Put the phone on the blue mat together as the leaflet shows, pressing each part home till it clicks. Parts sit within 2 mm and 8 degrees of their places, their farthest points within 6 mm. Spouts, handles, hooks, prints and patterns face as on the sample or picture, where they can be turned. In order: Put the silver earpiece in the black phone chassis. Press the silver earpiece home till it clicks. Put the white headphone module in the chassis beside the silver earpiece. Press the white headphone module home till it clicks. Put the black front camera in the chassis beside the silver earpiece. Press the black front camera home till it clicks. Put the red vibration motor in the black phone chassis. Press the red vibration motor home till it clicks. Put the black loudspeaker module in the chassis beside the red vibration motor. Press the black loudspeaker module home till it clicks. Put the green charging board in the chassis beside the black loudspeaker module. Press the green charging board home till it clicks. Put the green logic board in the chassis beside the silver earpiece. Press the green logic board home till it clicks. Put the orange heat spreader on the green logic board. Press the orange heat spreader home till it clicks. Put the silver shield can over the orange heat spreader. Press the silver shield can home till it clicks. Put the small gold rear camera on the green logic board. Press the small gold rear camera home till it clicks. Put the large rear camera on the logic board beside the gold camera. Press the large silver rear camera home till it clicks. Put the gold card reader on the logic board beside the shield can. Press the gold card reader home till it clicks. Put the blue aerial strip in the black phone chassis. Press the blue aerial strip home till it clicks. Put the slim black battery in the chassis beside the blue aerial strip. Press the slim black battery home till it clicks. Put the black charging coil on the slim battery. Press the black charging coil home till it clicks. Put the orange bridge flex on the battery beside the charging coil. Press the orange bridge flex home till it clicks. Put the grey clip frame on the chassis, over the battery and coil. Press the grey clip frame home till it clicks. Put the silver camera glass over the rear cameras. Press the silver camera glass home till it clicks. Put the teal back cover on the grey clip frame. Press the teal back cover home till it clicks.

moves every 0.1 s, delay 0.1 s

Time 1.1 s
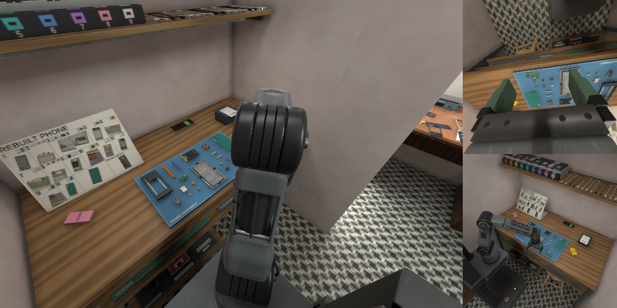C543 R529619381500600500430500429094e511542303 E455543

hold
B495500495
B482500484
B467501470
R503499498 B458501462
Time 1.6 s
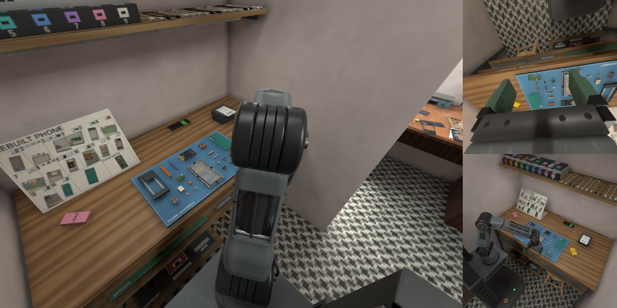C543 R529619381500600500430500429094e511542303 E455543

B460501465
B471501475
hold
B498500499
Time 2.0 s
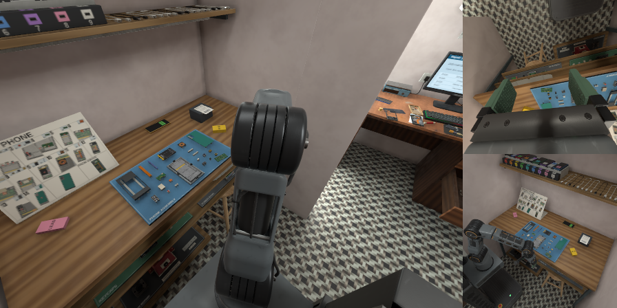C543 R528619381499600500430500429094e510542304 E455543

hold
B498500500
B496500498
R499500500 B495500496
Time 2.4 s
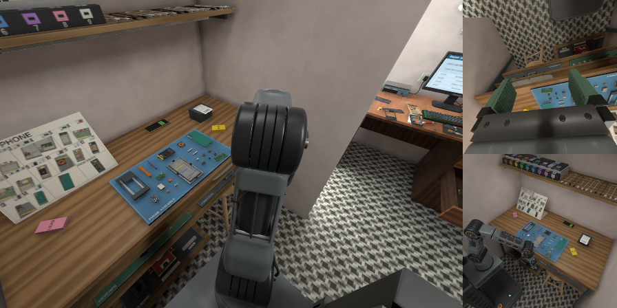C543 R529619381500600500430500429094e511542303 E455543

B495500494
B494500493
B494500493
B493500494
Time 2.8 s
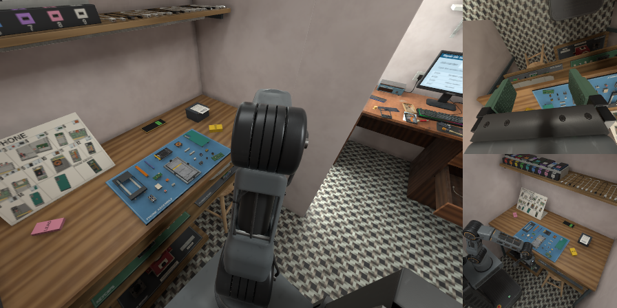C543 R528619381500600500430500429094e511542303 E455543

B492500493
B491500492
B491500491
B490500492
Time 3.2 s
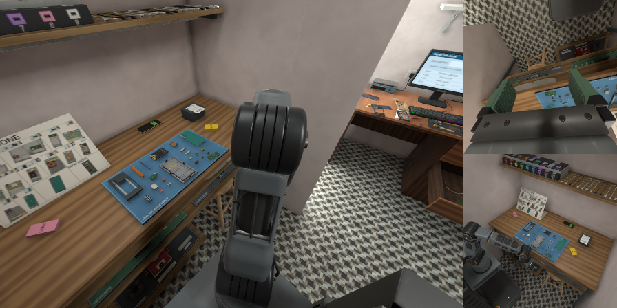C543 R529619381500600500430500429094e511542303 E455543

B490500491
B489500491
B489500490
B489500491
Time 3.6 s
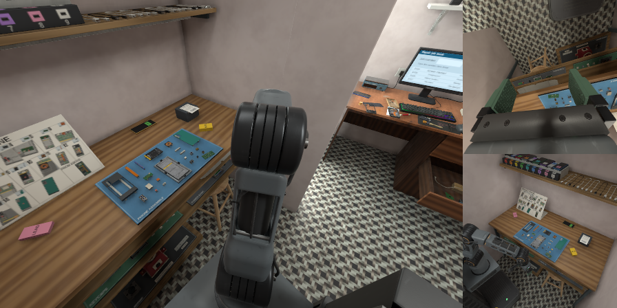C543 R529619381500600500430500429094e511542303 E455543

B490500491
B489500491
B489500490
B489500490
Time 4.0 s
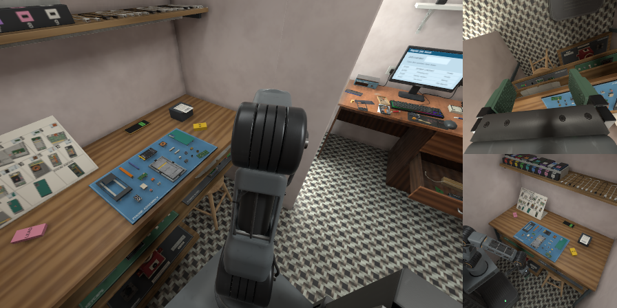C543 R528619381500600500430500429094e511542303 E455543

B490500491
B490500491
B491500492
B491500492
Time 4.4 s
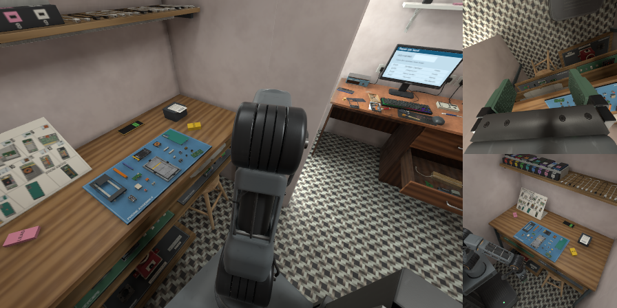C543 R528619381500600500430500429094e511542303 E455543

B492500493
B492500493
B493500494
B493500494
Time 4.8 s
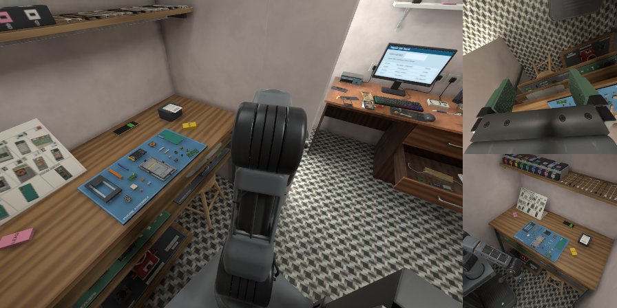C543 R529619381500600500430500429094e511542303 E455543

B494500495
B495500496
B497500497
B497500497
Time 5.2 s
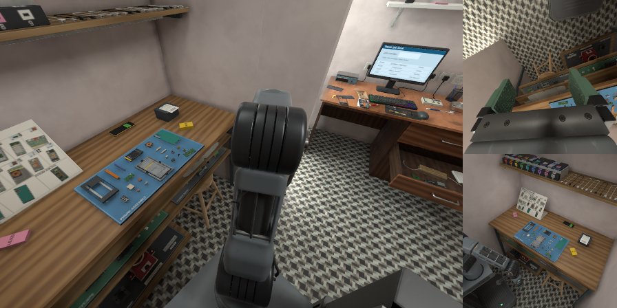C543 R528619381500600500430500429094e511542303 E455543

hold
hold
hold
hold
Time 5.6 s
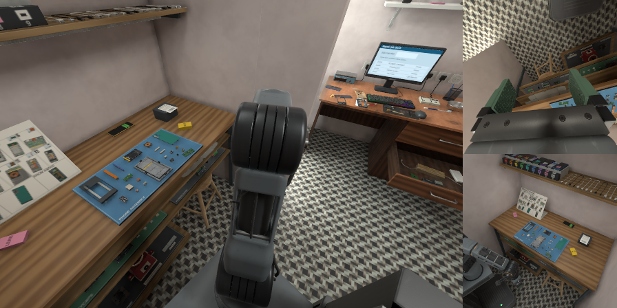C543 R529619381500600500430500429094e511542303 E455543

hold
hold
hold
hold
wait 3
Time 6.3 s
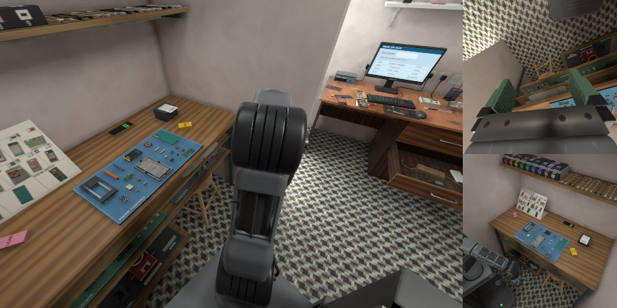C543 R529619381500600500430500429094e511542303 E455543

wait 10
B507500493
B518500481
B531499467
B543498456
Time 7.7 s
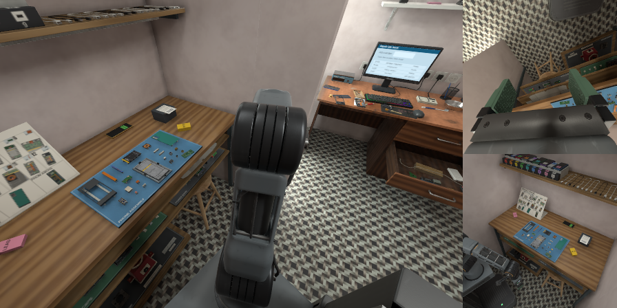C543 R528619381500600500430500429094e510542305 E455543

R501500501 B552498447
B559497440
B563496436
B563496436
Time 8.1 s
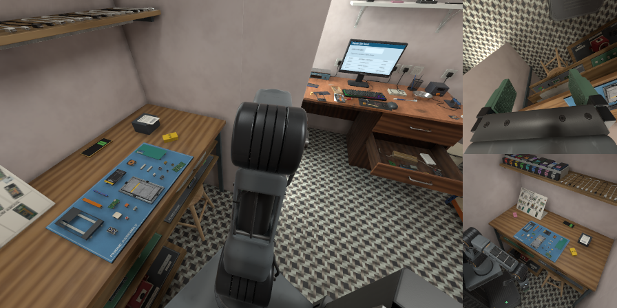C543 R529619381500600500430500429094e511542303 E455543

B561497440
R501500499 B558497443
B550497449
B539498460
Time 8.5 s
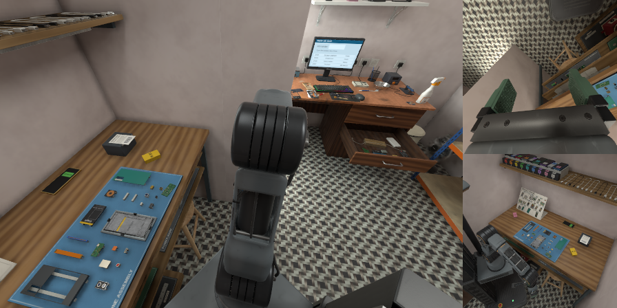C543 R529619381500600500430500429094e511542305 E455543

R501499498 B528499474
B515499487
R499500500
hold
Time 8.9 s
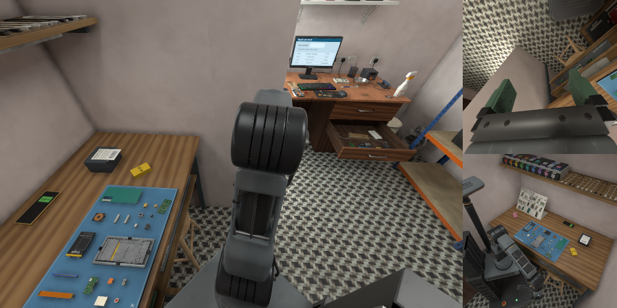C543 R529619381500600500430500429094e512542303 E455543

hold
hold
hold
hold
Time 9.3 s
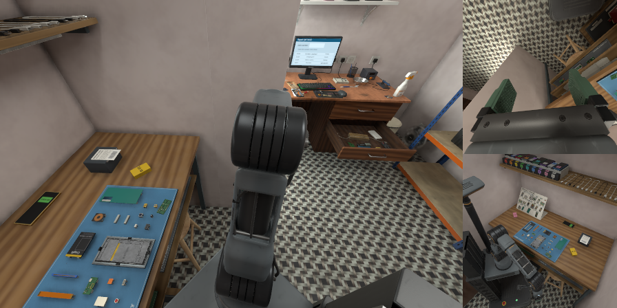C543 R528619381500600500430500429094e511542303 E455543

B500500500 E508501
E530505
E562511
E596516
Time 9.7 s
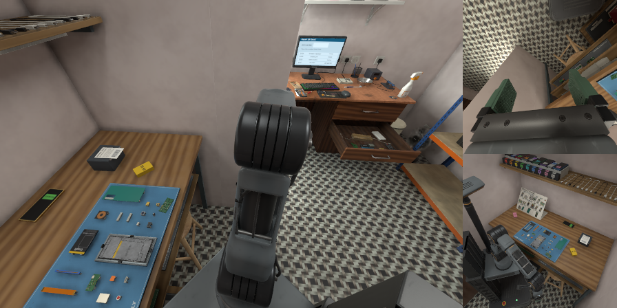C544 R544619377500600500423500436094e519541302 E461544

E622521
E636523
E634523
E618520
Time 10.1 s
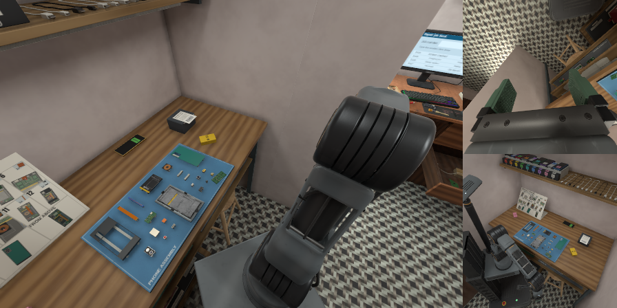C549 R606617341500600500402500478094e549540285 E487549

E589515
E552509
hold
hold
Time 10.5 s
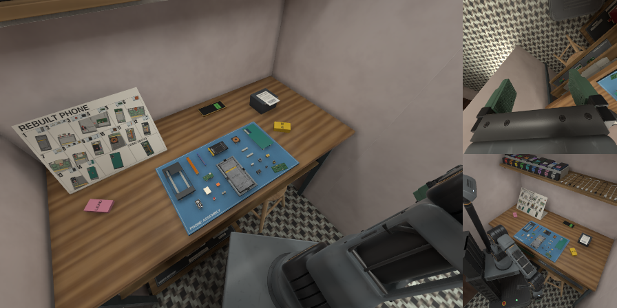C552 R639616296500600500401500515094e565539264 E509553

hold
hold
hold
hold
R492501503500499500500
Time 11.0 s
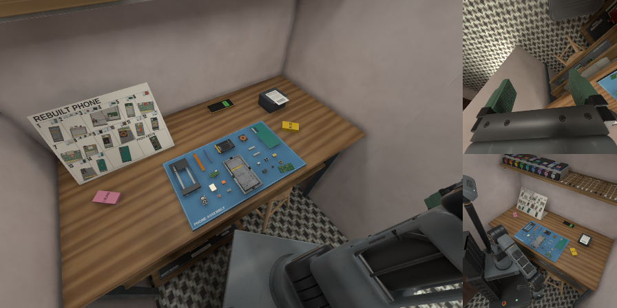C552 R639616294500600500401500516094e566539263 E510553

R482503506500497500500
R468505511500495500500
R458507514500494500500
R452508516500493500500
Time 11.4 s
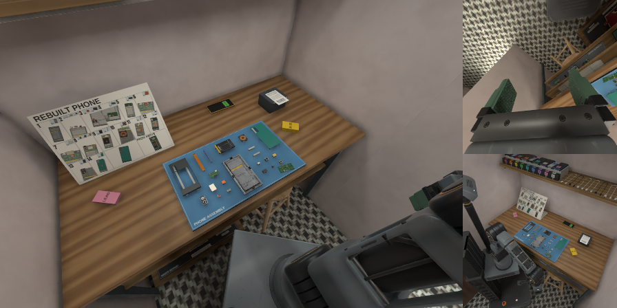C552 R625618298500600500400500509094e558537261 E510553

R451509517500492500500
R451509517500492501500
R451509517500493501500
R451508516500493500500
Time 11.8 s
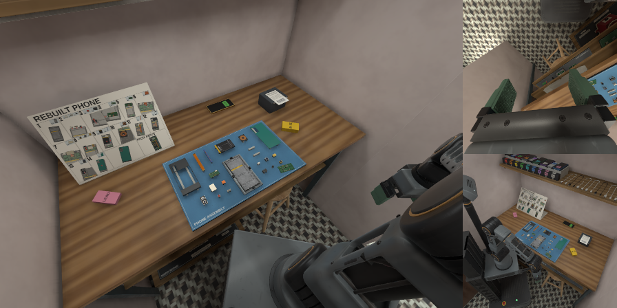C552 R606622305500600500400500499094e547535257 E510553

R451508516500492500500
R452508517500492501500
R452509517501492501500
R452509517501493501500
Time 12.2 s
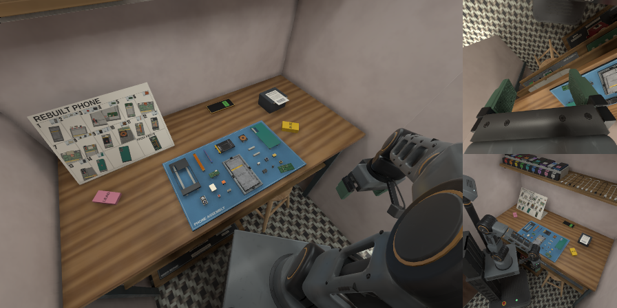C552 R583626312501600500401501486094e542535251 E510553

R451508517500493501500
R451508517500492501500
R451509517500492501500
R451509517500493501500
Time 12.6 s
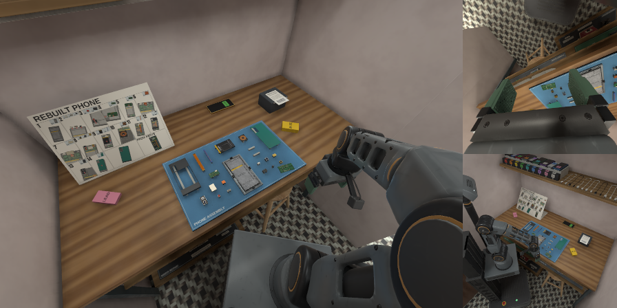C552 R564629319500600500403500476094e543535250 E510553

R452509518500493501500
R451508518501492501500
R451508517501492501500
R451509517500493500500
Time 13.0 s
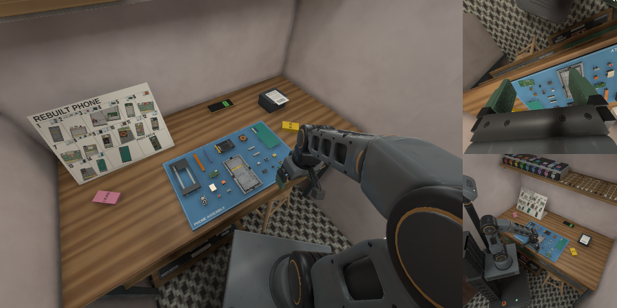C552 R543633326500600500406500466094e544535256 E510553

R451509518500493500500
R451509518500492501500
R450508518500492501500
R451509518500493501500
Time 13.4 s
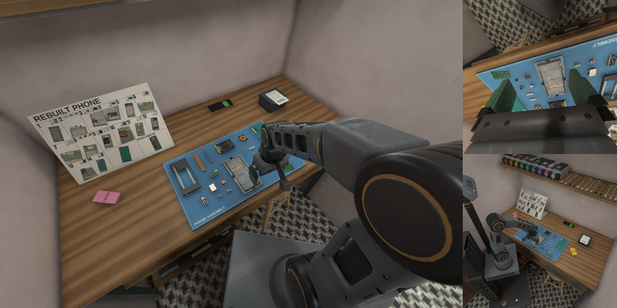C552 R522637333501600500410500455094e540536268 E510553

R453509517500493501500
R465506513501495501500
R477504509501496501500
R489502504
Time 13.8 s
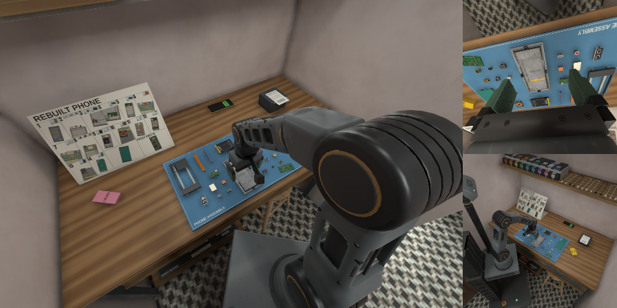C552 R507640338500600500414500448094e534539276 E510553

hold
hold
hold
R498506498500500500460
R495514495500500500460
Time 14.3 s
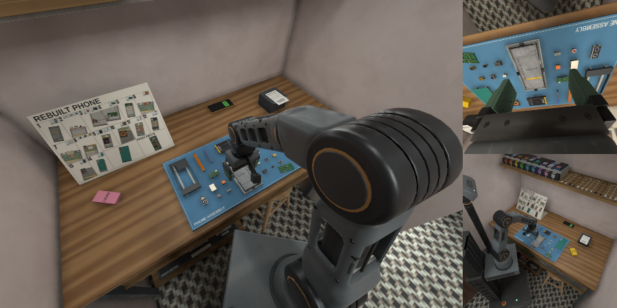C552 R506640338500600500415500448094e534539277 E510553

R489526491500500500460
R486535487500500500460
R484540484500501500460
R485538485500501500460
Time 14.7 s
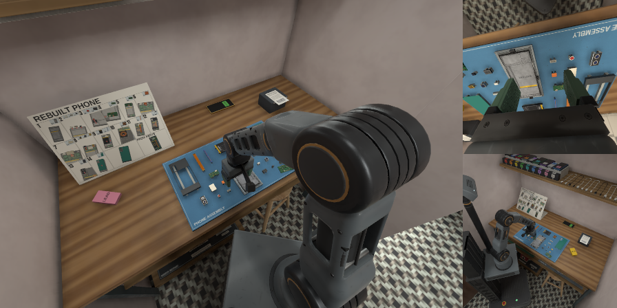C552 R501652334500600500415500448069e528542283 E510553

R489528489500500500464
R493518493
R497507497
hold
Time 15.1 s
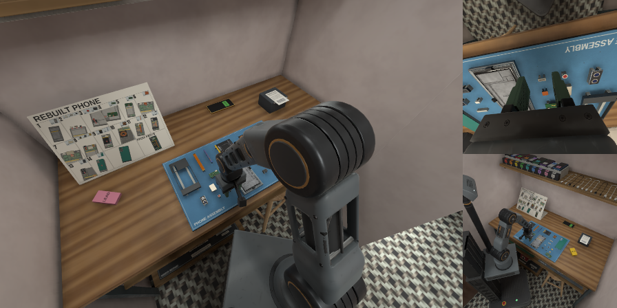C552 R497663329500600500414500448029e523545287 E510553

hold
hold
hold
R500504500
R500509500
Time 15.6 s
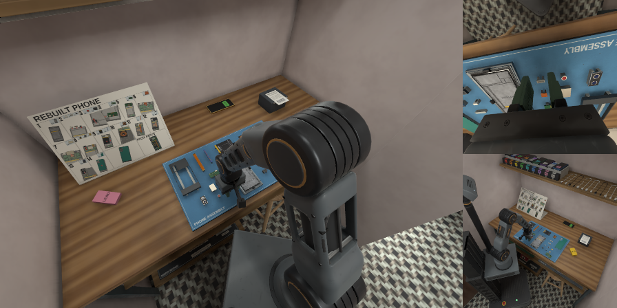C552 R497665329500600500414500448028e523545288 E510553

R500510501
R501509501
R501507500
R500504500
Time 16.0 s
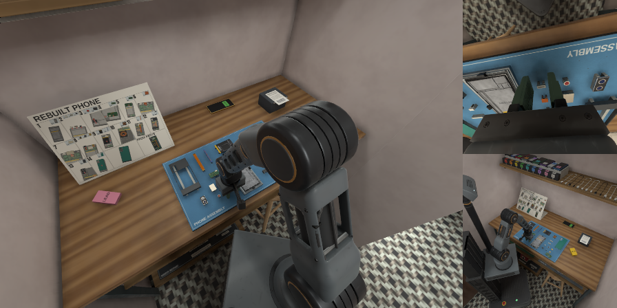C552 R497668330500600500414500448028e522547290 E510553

hold
hold
R500500499500500500483
hold
R500501500
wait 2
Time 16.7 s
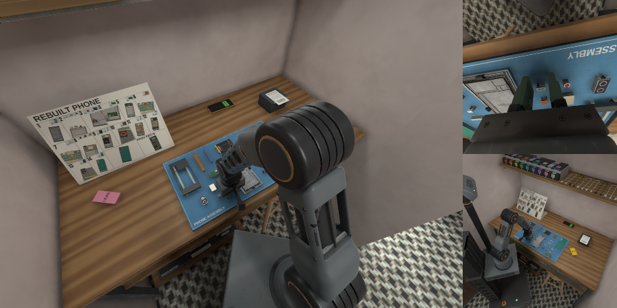C552 R497669330500600500414500448025e521548291 E510553

hold
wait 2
R500499500500500500495
R500495500
R501490501
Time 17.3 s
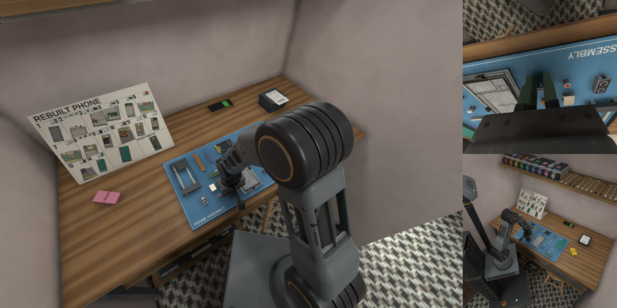C552 R497668330500600500414500448015e522547290 E510553

R501488507
R501489516
R502491530
R504493541
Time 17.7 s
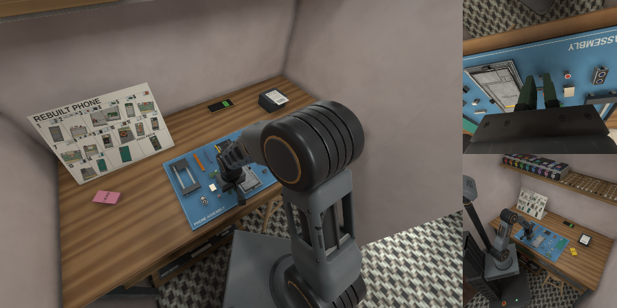C552 R497663337500600500414500448015e523547291 E510553

R504496546
R504499547
R504502546
R504504544
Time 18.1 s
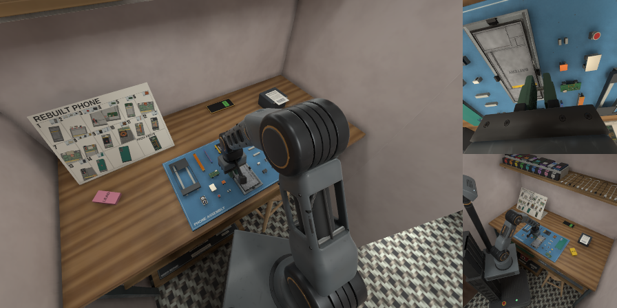C552 R499662354500600500414500448015e524554301 E510553

R503506533
R502507521
R501504509
hold
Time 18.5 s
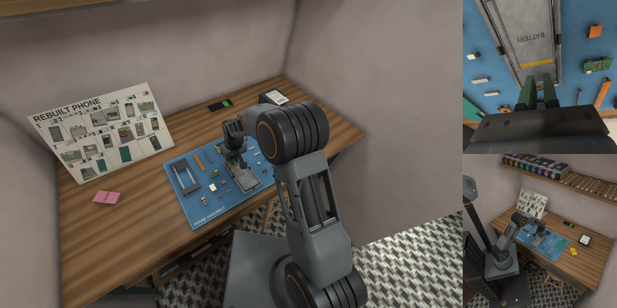C552 R500665367500600500414500448015e523559307 E510553

R500500500
hold
hold
R500503500
R500506500
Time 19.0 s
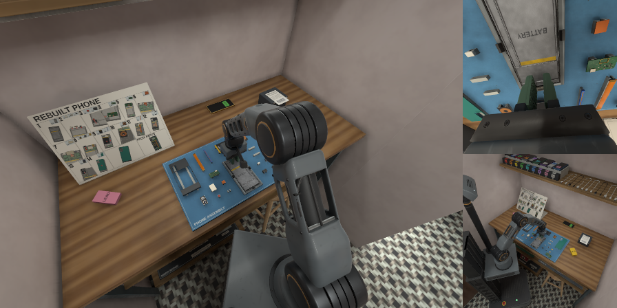C552 R500665367500600500414500448015e523560308 E510553

R500506500
R500505500
R500504500
R500502500
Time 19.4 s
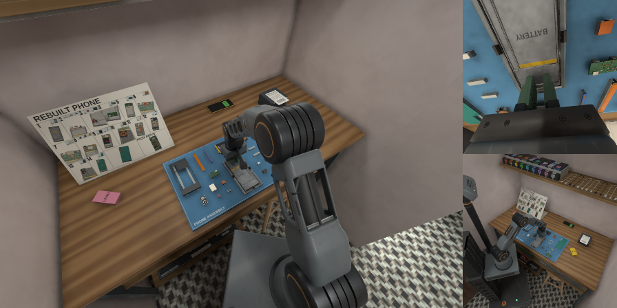C552 R500667367500600500414500448015e523561309 E510553

hold
hold
R500500500500500500510
R500500500500500500505
hold
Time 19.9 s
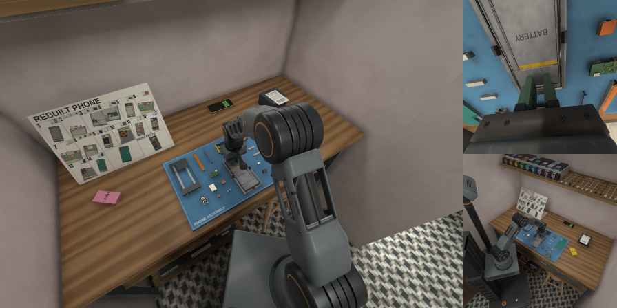C552 R500668367500600500414500448018e523561309 E510553

hold
R500498500
R500495500
R502494501
